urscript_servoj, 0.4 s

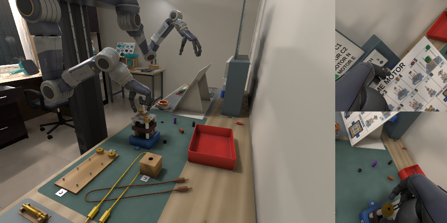R joints -23 2 5 111 21 -82 -33, 381 -26 934, -1 1 -100, 59 81 0, 24, tips 15 19 124, 16 74 125, 7 43 71, -10 40 61, -22 40 56. L joints 103 55 -51 115 72 -98 -8, 330 448 1134, 0 0 -100, -100 0 0, 96, tips 15 12 123, 21 -106 124, 4 -106 125, -13 -107 122, -28 -104 102. Torso joints 685. Base. Camera 855 -502 1202, -53 75 -39, 81 59 2
servoj([-0.3989, 0.0381, 0.0829, 1.9361, 0.3672, -1.4355, -0.5696]) # right
rq_move(190) # right
set_thumb([0.015, 0.019, 0.124]) # right
set_index([0.016, 0.074, 0.125]) # right
set_middle([0.007, 0.043, 0.071]) # right
set_ring([-0.010, 0.040, 0.061]) # right
set_little([-0.022, 0.040, 0.056]) # right
servoj([1.8022, 0.9648, -0.8976, 2.0065, 1.2532, -1.7170, -0.1393]) # left
rq_move(0) # left
set_thumb([0.015, 0.012, 0.123]) # left
set_index([0.021, -0.106, 0.124]) # left
set_middle([0.004, -0.106, 0.125]) # left
set_ring([-0.013, -0.107, 0.122]) # left
set_little([-0.028, -0.104, 0.102]) # left
set_torso([0.685])
set_base([0.000, 0.000, 0.0000])

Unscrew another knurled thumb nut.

servoj([-0.4036, 0.1268, 0.0739, 1.8498, 0.3426, -1.4271, -0.5448]) # right
rq_move(217) # right
set_thumb([0.016, 0.019, 0.124]) # right
set_index([0.015, 0.075, 0.125]) # right
set_middle([0.006, 0.043, 0.074]) # right
set_ring([-0.010, 0.040, 0.064]) # right
set_little([-0.022, 0.040, 0.058]) # right
servoj([1.8017, 0.9647, -0.8982, 2.0042, 1.2524, -1.7159, -0.1408]) # left
set_base([0.000, 0.000, 0.0001])
